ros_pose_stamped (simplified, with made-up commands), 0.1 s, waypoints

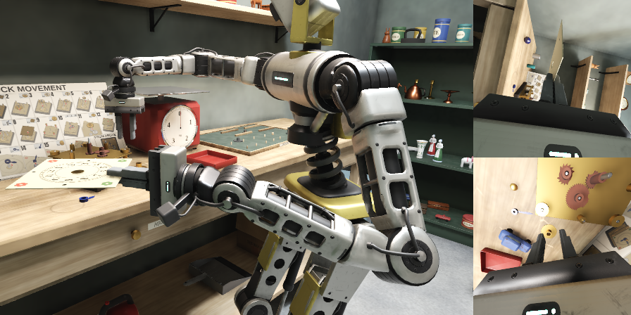R 471 -366 125, 0 0 -100, 95 -32 0, 29. L 486 171 171, 86 -50 0, 0 0 100, 1. Base. Camera 459 773 370, -29 -92 -27, -96 29 3
right_pose: {position: {x: 0.4707, y: -0.3656, z: 0.1249}, orientation: {x: -0.812, y: -0.584, z: 0.001, w: 0.001}}
right_gripper: {position: 0.0289}
left_pose: {position: {x: 0.4861, y: 0.1709, z: 0.1707}, orientation: {x: 0.613, y: 0.352, z: 0.353, w: 0.613}}
left_gripper: {position: 0.0014}
base: {forward: 0.0000, left: 0.0000, turn_left: 0.000}

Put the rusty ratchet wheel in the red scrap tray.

right_pose: {position: {x: 0.5293, y: -0.3102, z: 0.1749}, orientation: {x: -0.809, y: -0.588, z: 0.001, w: 0.000}}
left_pose: {position: {x: 0.4855, y: 0.1703, z: 0.1705}, orientation: {x: 0.613, y: 0.353, z: 0.351, w: 0.613}}
left_gripper: {position: 0.0000}
base: {forward: -0.0001, left: 0.0000, turn_left: 0.000}
